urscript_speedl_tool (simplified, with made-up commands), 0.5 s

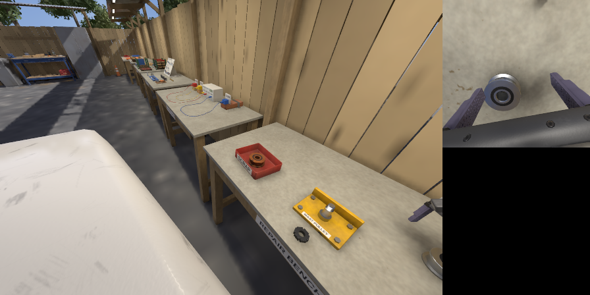R 600 447 181, 0 100 0, 1 0 100, 108. Base. Camera 537, 0 59 81, 100 0 0

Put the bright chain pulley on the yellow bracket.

speedl(in_tool([-0.081, -0.079, 0.020, 0.01, 0.01, 0.00]), a=5)
rq_move(5)
set_base([0.000, 0.000, 0.000])
